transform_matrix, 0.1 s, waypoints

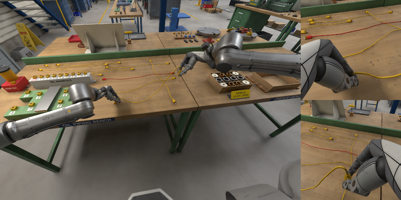R 646 -254 193, 0 52 -86, 100 0 0, 2, tips 16 37 135, 18 62 136, 7 49 68, -11 47 60. L 645 101 35, 0 -52 -86, -100 0 0, 0, tips 17 -43 135, 19 -53 135, 7 -48 68, -11 -47 60. Base. Head -9 46. Camera 135 -13 540, 69 -10 -72, -15 -99 0
right matrix: -0.002 1.000 0.000 0.646 0.856 0.002 0.517 -0.254 0.517 0.001 -0.856 0.193; gripper: 0.002; thumb: 0.016 0.037 0.135; index: 0.018 0.062 0.136; middle: 0.007 0.049 0.068; ring: -0.011 0.047 0.060
left matrix: 0.000 -1.000 -0.003 0.645 -0.856 0.001 -0.517 0.101 0.517 0.003 -0.856 0.035; gripper: 0.000; thumb: 0.017 -0.043 0.135; index: 0.019 -0.053 0.135; middle: 0.007 -0.048 0.068; ring: -0.011 -0.047 0.060
base: 0.000 0.000 0.000
head: -0.151 0.801

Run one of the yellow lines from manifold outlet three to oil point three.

right matrix: -0.005 1.000 0.002 0.646 0.854 0.003 0.520 -0.254 0.520 0.005 -0.854 0.193; gripper: 0.000; thumb: 0.021 0.058 0.128; index: 0.021 0.043 0.128
left matrix: -0.008 -1.000 -0.007 0.645 -0.858 0.010 -0.513 0.089 0.513 0.002 -0.858 0.025; thumb: 0.019 -0.063 0.128; index: 0.021 -0.034 0.127; middle: 0.007 -0.049 0.067; ring: -0.011 -0.046 0.061
base: 0.000 0.000 -0.001
head: -0.162 0.800
